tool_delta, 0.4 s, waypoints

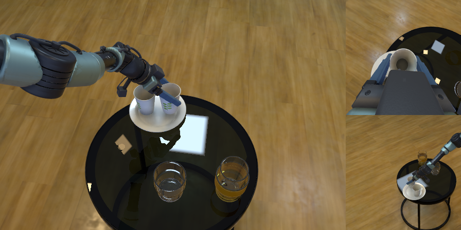R -6 760 672, 57 80 18, 31 -1 -95, 63. Camera 1336, -1 79 61, 100 1 0

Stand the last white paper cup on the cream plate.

R485495515500500500499
